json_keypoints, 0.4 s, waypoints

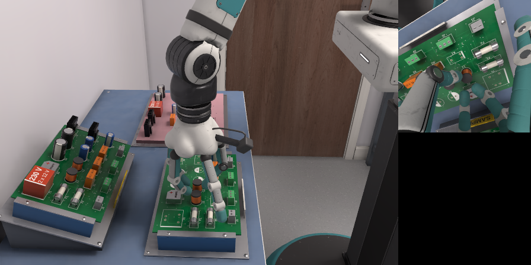R 496 284 68, 0 0 -100, 98 17 0, 24, tips 0 -20 146, 102 -33 137, 12 16 146, -12 16 146, -104 -34 136. Base. Camera 454 846 516, 5 -86 -51, -100 -5 -1
{"arm": {"points": [495.4, 284.1, 187.8, 473.9, 280.4, 67.8, 517.1, 288.0, 67.8], "thumb": [0.0, -19.9, 146.2], "index": [102.3, -33.3, 137.3], "middle": [11.7, 16.2, 146.3], "ring": [-11.7, 16.2, 146.4], "little": [-104.2, -34.0, 136.5]}, "base": [0.0, 0.0, 0.000]}

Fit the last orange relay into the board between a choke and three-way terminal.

{"arm": {"points": [530.6, 141.6, 194.6, 510.7, 139.7, 74.5, 551.9, 144.1, 74.7], "thumb": [0.0, -18.4, 146.5], "index": [112.6, -36.4, 128.6], "middle": [10.7, 14.9, 146.6], "ring": [-11.5, 15.2, 146.4], "little": [-113.1, -36.6, 128.8]}, "base": [-0.1, -0.2, 0.000]}
